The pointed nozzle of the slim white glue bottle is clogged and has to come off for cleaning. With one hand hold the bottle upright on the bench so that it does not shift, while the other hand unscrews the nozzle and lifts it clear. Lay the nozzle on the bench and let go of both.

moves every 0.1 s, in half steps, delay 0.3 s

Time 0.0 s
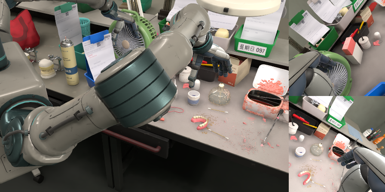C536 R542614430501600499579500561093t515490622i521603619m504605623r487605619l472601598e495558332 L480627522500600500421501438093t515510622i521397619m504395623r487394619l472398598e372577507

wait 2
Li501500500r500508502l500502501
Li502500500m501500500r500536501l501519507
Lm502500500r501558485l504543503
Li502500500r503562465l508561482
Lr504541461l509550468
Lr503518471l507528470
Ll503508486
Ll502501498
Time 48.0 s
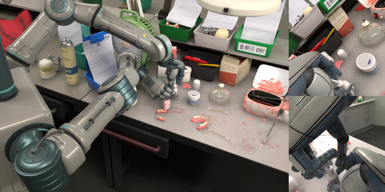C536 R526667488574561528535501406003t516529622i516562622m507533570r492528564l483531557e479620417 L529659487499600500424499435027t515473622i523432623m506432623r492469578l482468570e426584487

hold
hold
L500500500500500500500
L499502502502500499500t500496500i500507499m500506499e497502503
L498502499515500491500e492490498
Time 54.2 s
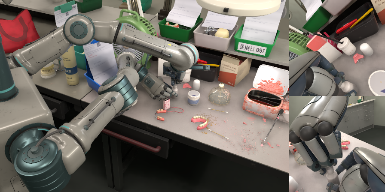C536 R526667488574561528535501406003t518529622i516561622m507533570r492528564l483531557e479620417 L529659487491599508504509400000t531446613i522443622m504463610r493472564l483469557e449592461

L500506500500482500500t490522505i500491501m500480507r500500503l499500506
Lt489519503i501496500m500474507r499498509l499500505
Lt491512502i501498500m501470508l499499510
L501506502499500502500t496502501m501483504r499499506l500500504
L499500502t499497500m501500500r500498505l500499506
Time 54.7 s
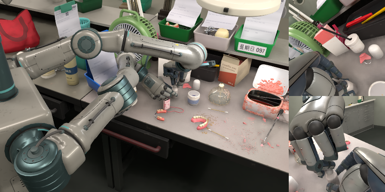C536 R526668488574561528535501406003t518528622i516561622m507533570r492528564l483531557e479621417 L529659487490599505529508405008t523465620i523434623m505451616r493472565l483469558e454601457

L500498500500504500500t500496500m500507499r500499503l500499502
L500498500500528500500r500499503l500499502e478458521
L500500500500556500500l500499504
L498498499500572500500
L498500499500588500500l500500503e432428563
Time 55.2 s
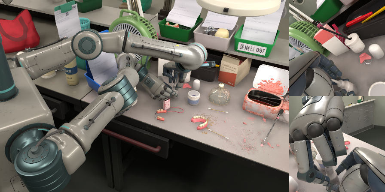C536 R526668488574561528535501406003t518529622i516561622m507533570r492528564l483531557e479621417 L529659487489599506526508404028t515474622i524432623m506430623r492469577l482468567e453598458

Rt503540480 L499502498498604499500
L499502498498612499500e410466601
L497500497499612498500
L499500498499604498500e419524605
L498502499498596499500
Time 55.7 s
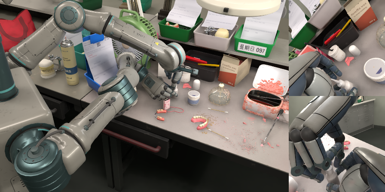C536 R526668488574561528535501406003t518529622i516561622m507533570r492528564l483531557e479620417 L529659487495599512459509409026t515473622i524432623m506431622r492469578l482468570e439583471

L499504504498570499500
L500502506499534498500
hold
hold
Rt502540479
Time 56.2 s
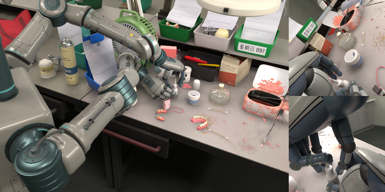C536 R526668488574561528535501406003t517529622i516561622m507533570r492528564l483531557e479621417 L528659487506599511403509477026t515473622i524432623m506431622r492469578l482468570e419588496

hold
hold
L499502502
hold
hold
hold
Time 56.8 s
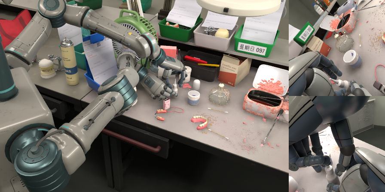C536 R526667488574561528535501406003t516528622i516561622m507533570r492528564l483531557e479621417 L528659487507599510403509479026t515473622i524432623m506431622r492469578l482468570e419589496

Lt500495500i500503500m500504500
hold
Lt500495500i500503500m500504500
Lt500495500i500504500m500504500
Lt500496500m500504500
Lt500496500i500504500m500504501
Lt500498500i500504499m500504500
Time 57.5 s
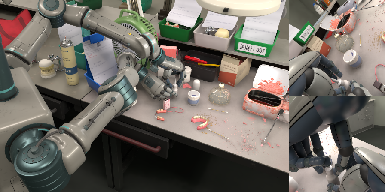C536 R526667488574561528535501406003t516528622i516561622m507533570r492528564l483531557e479621417 L528659487507599510403509478018t515468622i524435623m506435622r492469578l482468570e419589496

Lt500501500i500504499m500504500
Lt500496498i500501500m500501499
Lt501490496i499502499m500503498r500501497l501500498
Lt502485494i499504499m500504497r500501496l501501496
L502500501i499505499m500505498l502501496
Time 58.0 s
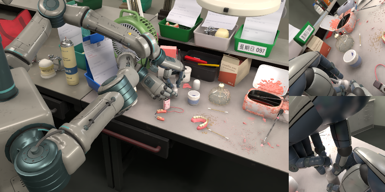C536 R526667488574561528535501406003t516528622i516561622m507533570r492528564l483531557e479621417 L528659487507599510403509478011t515466622i524440622m506441623r492469578l482468570e419589496

Lt501488496r500501496l502501496
Li499506499r500501496l502500496
Lm500506497r500501496l501501496
Li499505499r500501496l501501496
L500500500499482502500r500501496l500501496
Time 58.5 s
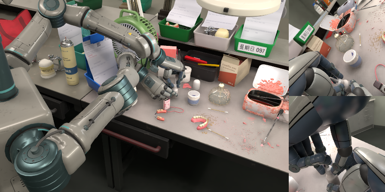C536 R526667488574561528535501406003t516528622i516561622m507533570r492528564l483531557e479621417 L528659487507599510403509478008t515463621i523441622m506440622r492470574l483469565e419589496

L502498501499446502500e532468455
L504498499502422501500i499504499m499505498r500501496
L504498499502412499500r500501496l500499498
L504498501502410501500e568486414
L503496503502412501500
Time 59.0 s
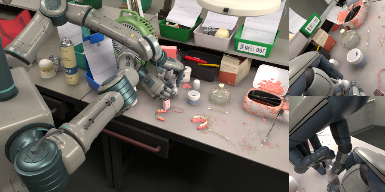C536 R526667489574561528535501406003t516528622i516561622m507533570r492528564l483531557e479621417 L528659487503599511411508454008t515464622i523441622m507441622r492472569l484470559e422586492

L503498505502412501500r500500497
L501498504502412501500e569540427
L501498502501414502500
L501498504501418502500
L501498502501432502500
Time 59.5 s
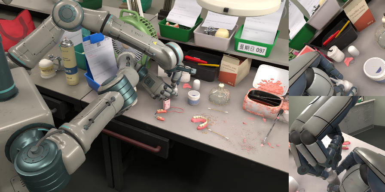C536 R526667488574561528535501406003t515528622i516561622m507533570r492528564l483531557e479621417 L529659487494599510481508402008t514464622i523441622m506441622r492472565l483469557e443586466

L502498501502462501500
hold
hold
L500498500499500502500
hold
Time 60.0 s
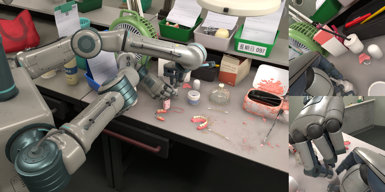C536 R526667488574561528535501406003t515528622i516561622m507533570r492528564l483531557e479620417 L529659487490599506528509404008t514464622i523441622m506441622r492472565l483469557e454600457

hold
Lt502492497i500503499m500503499
Lt501498500i500501500m500501500r500500499
Lt500502500i500498500m500498500r500501500
Lt500504500i500496501m500496500r499500500
Lt500506500i500493501m500493500r500500501l500500502
Lt501507499i500493500m500495500r500498505l500500506
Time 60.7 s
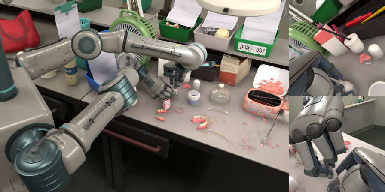C536 R526667488574561528535501406003t515529622i516561622m507533570r492528564l483531557e479620417 L529659487489599506528509404009t514465622i524441622m506440623r492472565l483469557e454601456

Lt501504500m500497500r500499505
Li500498500r499497507l499499509
Lr499498506l499499505
hold
L499502502500510500500m500499500r500499503l500499502
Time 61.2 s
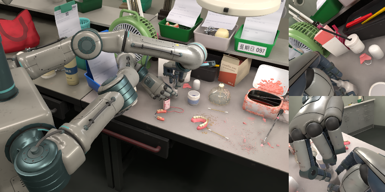C536 R526667488574561528535501406003t515529622i516561622m507533570r492528564l483531557e479620417 L529659487489599506528509404023t515472622i523433623m506434623r492471570l483469561e454601456

L499502502500538500500r500499502l500499505e471446525
L500498500500562500500r500499502
L499498498498578499500l500499502e439422552
L499502498498594499500l500500501
L499502498498606499500e417452590
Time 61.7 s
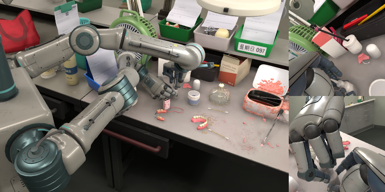C536 R526667488574561528535501406003t515529622i516561622m507533570r492528564l483531557e479620417 L529659488490599507516509402024t515472622i523433623m506433623r491469577l482468567e452596459

L499502498498610499500
L499502498499608498500e415506606
L498502499499598498500
L498502501498588499500e436556597
L499502504498558499500
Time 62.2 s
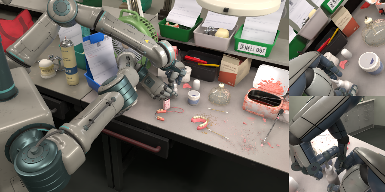C536 R526667488574561528535501406003t515529622i516561622m507533570r492528564l483531557e479620417 L529659487500599513427508432024t515472622i523433623m506433623r491468578l482468570e428582483

L500504508498524499500
Rt506540479i508462481
hold
Lt500497500i500504500m500503500
Lt500495500i500507499m500504500
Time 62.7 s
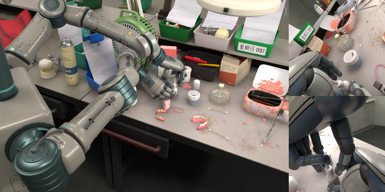C536 R526667488574561528535501406003t515529622i516561622m507533570r492528564l483531557e479620417 L528659487507599511403509479024t515472622i523433623m506433623r491468578l482468570e419590497

Lm500504500
Lt500496500i500505499m500504500
Lt500496500m500504500
Lt500496500m500504500
Lt500501500m500504500
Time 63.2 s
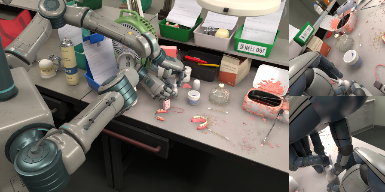C536 R526667488574561528535501406003t516529622i516561622m507533570r492528564l483531557e479620417 L528659487506599510403509479016t515468622i524439623m506436623r491468578l482468570e419590497

Lt500498499i500497501m501500500
Lt501493497i499500500m500502499r500501497l501500499
Lt501488496i499502500m500503498r500501496l502501496
Lt501493498i500502500m500502499
Lt500493498i500502499m500503498r500501496l502501496
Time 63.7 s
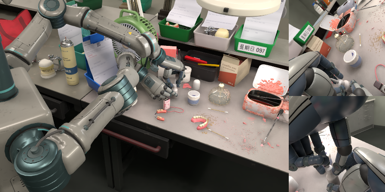C536 R526667488574561528535501406003t516529622i516561622m507533570r492528564l483531557e479621417 L528659487506599510403509478012t515466622i524439623m506440623r491468578l482468570e419590497

L499498502i500503499m500504498r500501496l501501496
Lt501492497r500501496
L502500501500498500500r500501496l501501496
Rt503540479i508462481 L502498499500472500500r500501496l501500496
L502498499500440500500r500501496e536462447
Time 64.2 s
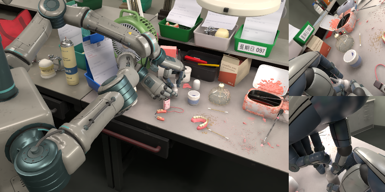C536 R526667488574561528535501406003t516529622i516561622m507533570r492528564l483531557e479621417 L528659487506599510403508479009t515464621i523439622m506440622r492470574l483469565e419590497

L504498499502420501500t501491497i499504499m500505498r500501496
L504496501502416501500t501490496r500501496l500499498e562472419
L504496501502414499500t501489496i499505499m499506498r500500496
L504496501502414499500r500500496
L503496503502416501500l500500499e567522424
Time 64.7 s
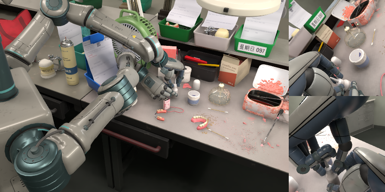C536 R526667488574561528535501406003t516529622i516561622m507533570r492528564l483531557e479621417 L528659487502599511417508445009t515464621i524440622m506441622r492471569l484470559e426584487

L503496503501414502500m500505498r500500497
L503498505501414502500
L503498503502418501500
L502496501502444501500
L500498500502478501500
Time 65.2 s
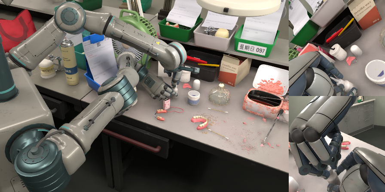C536 R526667489574561528535501406003t515529622i516561622m507533570r492528564l483531557e479621417 L529659488492599509489508401008t515464621i523440622m506442622r492472565l483469556e447589463

hold
hold
L502494501
L502490501
Lt503488496i499505499
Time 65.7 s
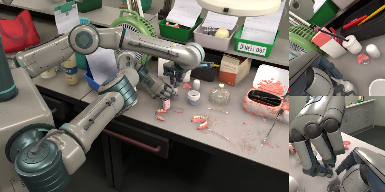C536 R526667489574561528535501406003t515529622i516561622m507533570r492528564l483531557e479621417 L529659487490599507521509403008t515464621i523440622m506442622r492472564l483469556e452597458

L499492502500500500500
Lm500503499
Lt500495498i500501500r500499499l501500502
Lt500496499
Lt500499500m500501500r500500499l500500501
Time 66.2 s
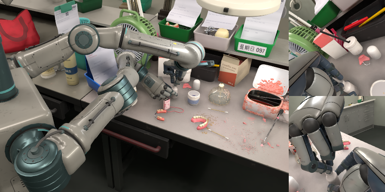C536 R526667488574561528535501406003t515529622i516561622m507533570r492528564l483531557e479621417 L529657487490599507521509403000t516459620i523443622m506445621r492472564l483469556e452597457

Lt500501500i500499500m500499500r500501500l500500499
Lt500503500i500496501m500496500
Lt500505500i500494501m500494500
Lt500510501i500491501m500491501r500500503l500500506
Lt500512502m500492502r499498509l500500506
